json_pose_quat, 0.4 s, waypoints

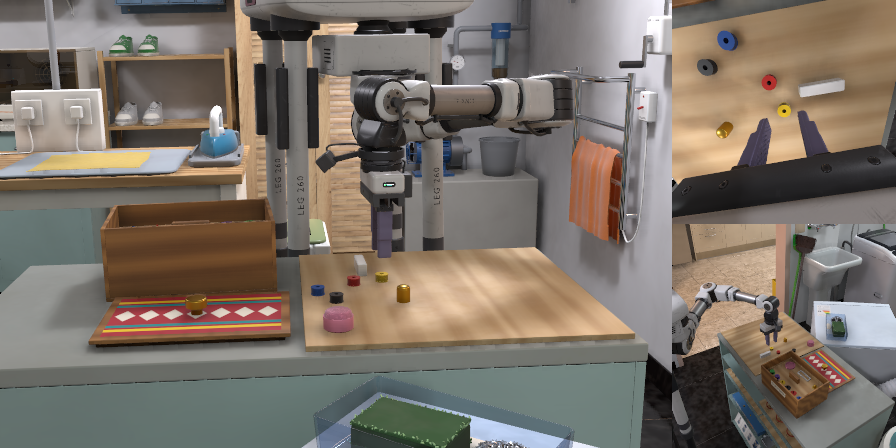R 662 -144 64, 0 0 -100, -99 12 0, 36. Base. Camera 1835 -526 390, -94 25 -23, 26 97 -2
{"arm": {"position": [0.662, -0.144, 0.064], "rotation": [0.003, 0.665, -0.747, 0.000], "gripper": 0.036}, "base": [0.000, 0.000, 0.000]}

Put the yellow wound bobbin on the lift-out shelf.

{"arm": {"position": [0.662, -0.143, 0.026], "rotation": [0.003, 0.663, -0.749, 0.000]}}
